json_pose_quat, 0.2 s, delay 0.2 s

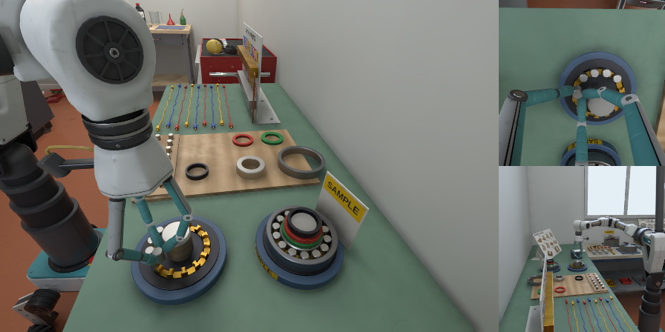R 535 -355 941, -1 0 -100, 40 92 0, 9, tips 0 -21 200, 6 3 200, -5 3 200. Base. Camera 657 -576 1270, 5 80 -60, 100 -4 3
{"arm": {"position": [0.535, -0.355, 0.941], "rotation": [0.004, -0.203, -0.979, -0.001], "gripper": 0.009, "thumb": [0.000, -0.021, 0.200], "index": [0.006, 0.003, 0.200], "middle": [-0.005, 0.003, 0.200]}, "base": [0.000, 0.000, 0.000]}

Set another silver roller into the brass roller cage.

{"arm": {"position": [0.536, -0.358, 0.917], "rotation": [0.000, -0.200, -0.980, -0.002], "gripper": 0.000, "thumb": [0.000, -0.016, 0.199], "index": [0.001, -0.002, 0.198], "middle": [-0.001, -0.001, 0.198]}}
